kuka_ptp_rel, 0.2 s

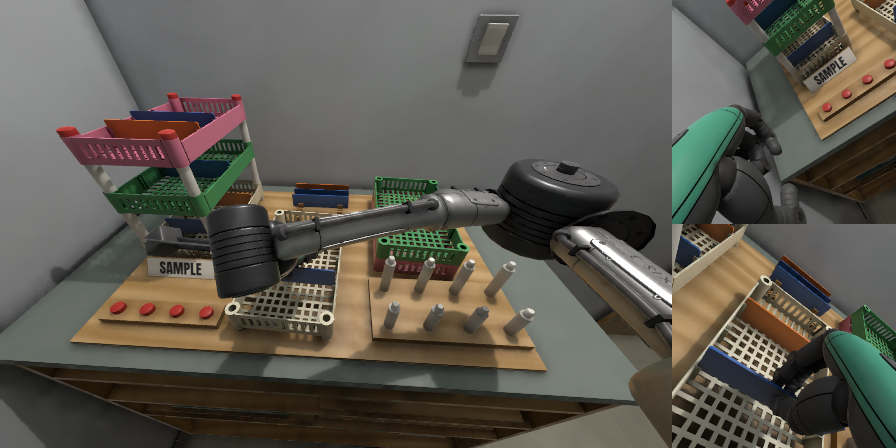R joints 96 16 -88 120 49 -109 109, 409 45 971, 9 0 -100, 97 -21 9, 0, tips 15 41 124, 24 54 125, 6 54 125, -10 42 56, -22 42 51. L joints 120 134 -67 132 111 -92 -6, 227 445 1112, 0 0 -100, -99 15 0, 19, tips 17 -23 107, 17 -71 107, 7 -44 74, -10 -40 66, -21 -39 60. Torso joints 235. Base. Camera 148 -9 1296, 76 -9 -64, -10 -99 1

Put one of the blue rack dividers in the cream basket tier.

R: PTP_REL {A1 0.59, A2 0.09, A3 -1.00, A4 0.03, A5 0.29, A6 0.81, A7 0.67}
L: PTP_REL {A1 -0.01, A2 0.01, A3 -0.01, A4 0.07, A5 -0.01, A6 0.02, A7 0.05}
L: GRIP(18.9)
